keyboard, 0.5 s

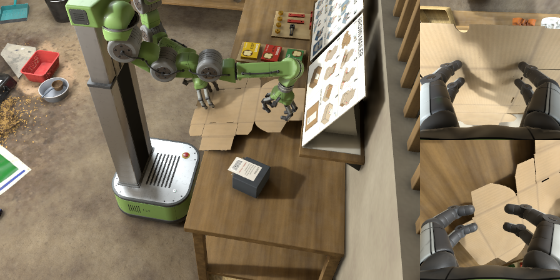R 231 1353 1297, -14 99 3, -85 -13 51, 46, tips 18 -31 130, 18 31 130, -18 31 130, -18 -31 131. L -48 1473 1527, 40 91 -9, 20 1 98, 99, tips 18 58 146, 18 -57 146, -18 -58 147, -18 58 147. Base. Camera 2286, -3 76 65, 100 4 0

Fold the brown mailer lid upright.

R> d12 f26 s9 l1 L> f9
